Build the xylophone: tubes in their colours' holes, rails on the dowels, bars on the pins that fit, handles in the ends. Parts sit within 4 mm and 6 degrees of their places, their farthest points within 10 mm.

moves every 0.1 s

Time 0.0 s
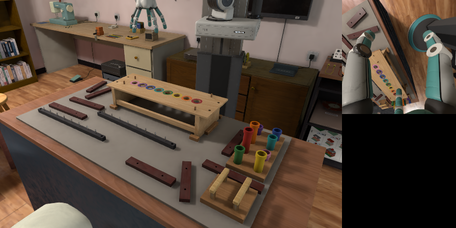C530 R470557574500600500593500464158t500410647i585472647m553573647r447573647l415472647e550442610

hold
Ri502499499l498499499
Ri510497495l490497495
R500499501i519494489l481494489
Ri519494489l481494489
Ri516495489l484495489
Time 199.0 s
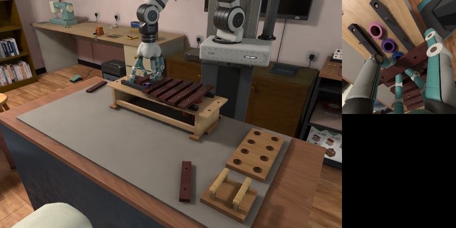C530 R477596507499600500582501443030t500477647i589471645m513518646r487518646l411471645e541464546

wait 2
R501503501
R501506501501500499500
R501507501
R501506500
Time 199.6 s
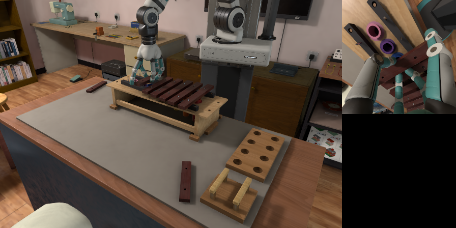C530 R477598507500600501582501443030t500476647i589471645m513518646r487518646l411471645e539465545

Rr498493498
hold
hold
R500499501
hold
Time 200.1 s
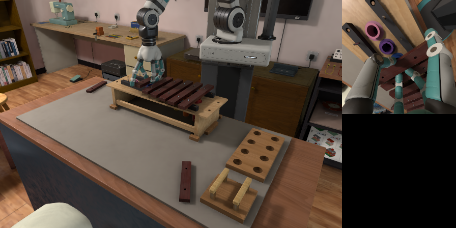C530 R478599507500600501582501443030t500477647i589471645m513518647r486518646l411471645e539465545

hold
R500502501
R500505501
R501507501
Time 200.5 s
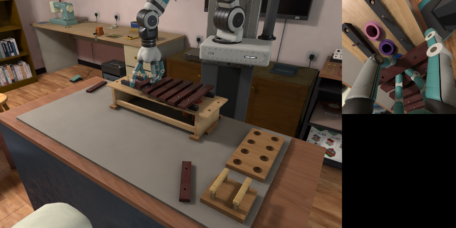C530 R477601507500600501582501443030t500477647i589471645m513518647r486518646l411471645e538465545

R501506501
R501503501
hold
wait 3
R499500501t500507497m501495499r499497499
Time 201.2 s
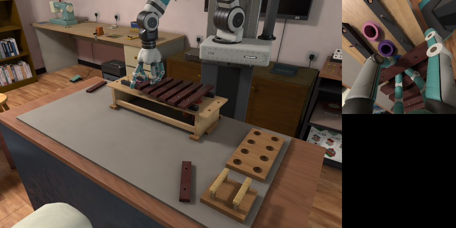C530 R477602507500600501582500443030t500476647i589471645m513518646r486518646l411471645e537466544

Rt500501500m500500501r501500500
R499499501t500499500m500501500r499500500
Rm501500500r499501500
Rt500499499m501500499
Rt500499500m502501500r498501500
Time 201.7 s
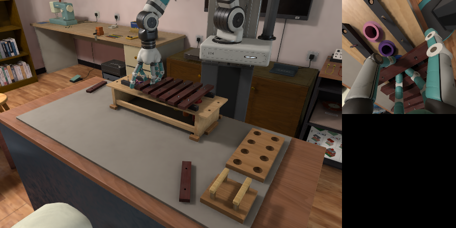C530 R477602507500600501582500443032t500475647i589471645m513519647r486519646l411471645e537466544

Rt500495500i502500499m504504499r495504500l498499499
R500497501i512496493m506506499r494506500l488496493
R500492501i516495490m506507500r493507501l482494489
R501486498i516495489r495506501l482494488
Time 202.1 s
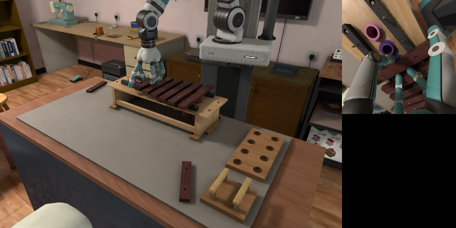C530 R477601507500600501582501443044t500470647i598468641m518524646r482524646l402468641e538465545

R503479491500499500500i512496491m500501501r500501501l488496491
R505478479500497500500i509497492l492497493
R508485463500494500500i507498495
R511494451500493500500m499499500r502499500
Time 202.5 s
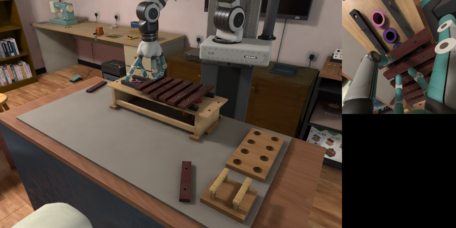C530 R479593498500600501585501447046t500470647i610464631m518525647r481525647l389464631e541464543

R512499446500493499500r501499500l498500498
R511500445499492499500l499500499
R511501446499492500500
R511502446499493500500
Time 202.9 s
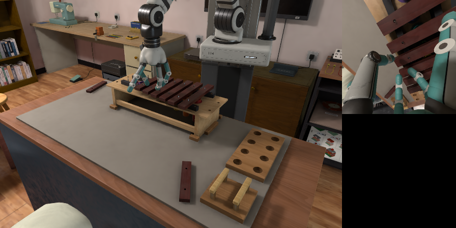C530 R484593474500600502590501457045t500470647i613464629m518525647r482525647l388464629e539469532

R511503447499493500500
R511504447499492500500
R512506447499492500500
R513509448499493500500
